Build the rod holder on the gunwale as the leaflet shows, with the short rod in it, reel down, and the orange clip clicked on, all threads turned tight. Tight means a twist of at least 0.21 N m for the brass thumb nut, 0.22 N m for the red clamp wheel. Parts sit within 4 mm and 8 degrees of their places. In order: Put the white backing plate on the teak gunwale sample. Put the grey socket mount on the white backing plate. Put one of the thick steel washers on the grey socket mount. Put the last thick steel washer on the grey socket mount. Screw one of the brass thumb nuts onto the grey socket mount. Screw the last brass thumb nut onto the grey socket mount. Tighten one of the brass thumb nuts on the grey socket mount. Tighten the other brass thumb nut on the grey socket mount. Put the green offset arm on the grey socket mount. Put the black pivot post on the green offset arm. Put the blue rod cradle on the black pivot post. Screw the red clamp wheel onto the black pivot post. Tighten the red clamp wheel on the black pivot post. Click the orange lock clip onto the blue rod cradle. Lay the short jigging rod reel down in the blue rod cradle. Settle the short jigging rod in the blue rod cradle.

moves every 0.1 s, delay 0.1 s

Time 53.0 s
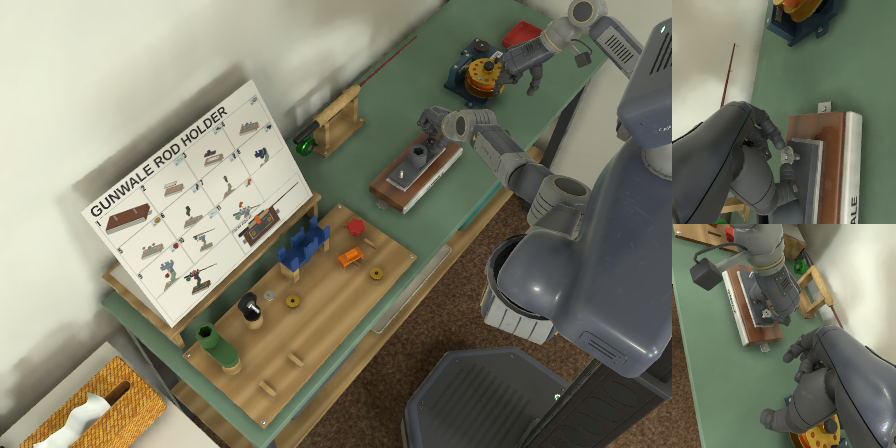C557 R604776519500600500400500492042t515508625i515586626m506543575r490540566l479539560e678744469 L557804505463593503500504400009t517471607i518438608m507456568r490458560l479460554e597733407

R500503498e499504501 L500503499e499504501
R500502499e499504501 L499502498e499504500
R500502499 L500502498
R500502498 L500502498
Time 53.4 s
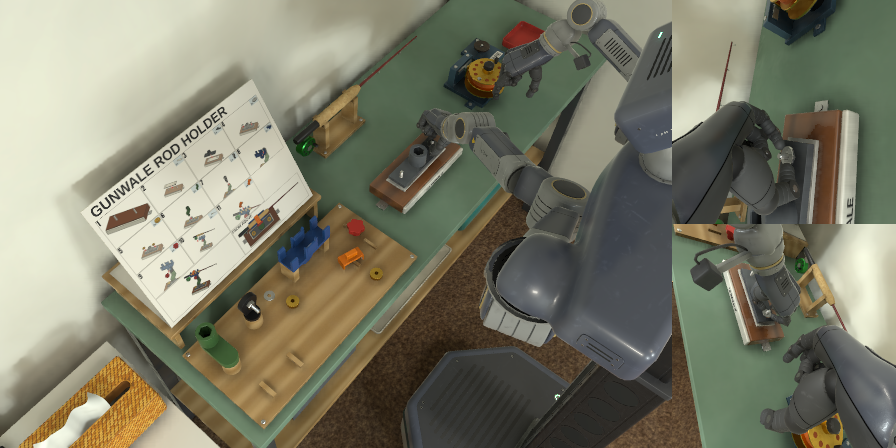C557 R604777519500600500400500492042t515508625i515586626m506543575r490540566l479539560e678746469 L557805505463593504500504400009t517471607i518438608m507456568r490458560l479460554e597735407

R500502498
Re500502501 L500500498e500502501
hold
hold
